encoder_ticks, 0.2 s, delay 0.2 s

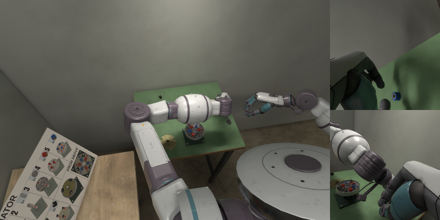R joints 51 76 -21 126 108 -46 -3, 564 -222 185, -8 50 -86, 75 60 28, 0, tips 20 51 153, 30 65 154, 5 64 154. L joints 109 20 -99 105 27 -68 36, 758 -121 39, 49 32 -81, -59 80 -5, 14, tips 24 -34 133, 26 -82 135, 9 -55 93. Torso joints 428. Base. Camera 45 285 1029, 58 -8 -81, -13 -99 0
2623,2913,1804,3481,3277,1528,2017,0,20,51,153,30,65,154,5,64,154,3291,2279,924,3240,2350,1277,2460,14,24,-34,133,26,-82,135,9,-55,93,428,0,0,2048

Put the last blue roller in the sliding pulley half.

2622,2914,1804,3481,3277,1529,2017,0,21,54,152,30,62,154,6,63,154,3276,2278,920,3235,2332,1282,2465,11,24,-36,133,26,-80,135,9,-55,93,428,0,0,2048
